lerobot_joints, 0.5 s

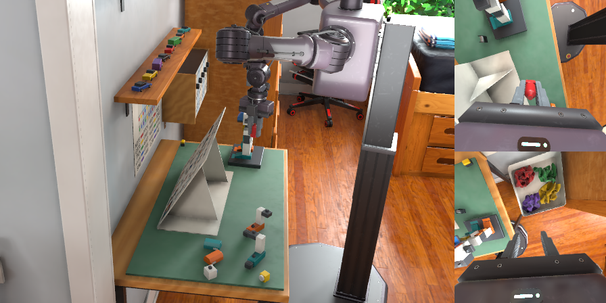R joints 115 58 -128 106 -71 8 -47, 457 -311 250, 0 0 -100, 5 -100 0, 44. L joints 99 40 -113 134 -73 -7 82, 309 131 221, 0 0 -100, -99 17 0, 19. Torso joints 760. Base. Camera -101 1712 954, 27 -85 -45, -94 -32 4
{"right_j1.pos": 115.2, "right_j2.pos": 57.8, "right_j3.pos": -127.7, "right_j4.pos": 106.2, "right_j5.pos": -71.1, "right_j6.pos": 7.8, "right_j7.pos": -47.4, "right_grip.pos": 40, "left_j1.pos": 99.3, "left_j2.pos": 39.6, "left_j3.pos": -113.0, "left_j4.pos": 134.0, "left_j5.pos": -72.9, "left_j6.pos": -6.8, "left_j7.pos": 82.0, "left_grip.pos": 18, "t1.pos": 760.3, "forward.pos": 0.0, "left.pos": 0.0, "turn_left.pos": 0.0}

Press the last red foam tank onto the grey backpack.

{"right_j1.pos": 115.2, "right_j2.pos": 57.8, "right_j3.pos": -127.7, "right_j4.pos": 106.3, "right_j5.pos": -71.1, "right_j6.pos": 7.8, "right_j7.pos": -47.4, "right_grip.pos": 40, "left_j1.pos": 109.5, "left_j2.pos": 11.8, "left_j3.pos": -106.2, "left_j4.pos": 118.1, "left_j5.pos": -70.7, "left_j6.pos": 11.0, "left_j7.pos": 105.6, "left_grip.pos": 13, "t1.pos": 760.7, "forward.pos": 0.0, "left.pos": 0.0, "turn_left.pos": 0.0}
